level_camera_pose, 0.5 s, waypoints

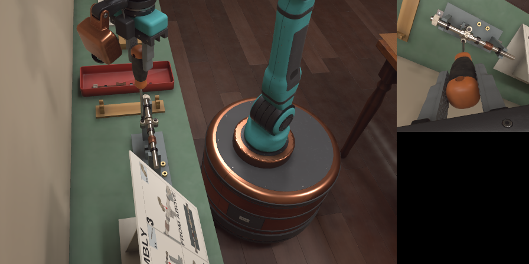R -81 506 631, 1 100 0, 77 -1 -64, 31. Camera 1684, 6 75 66, 100 -8 0
R480626408501600500577499436031

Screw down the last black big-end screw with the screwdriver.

R480627407500600500467500406000
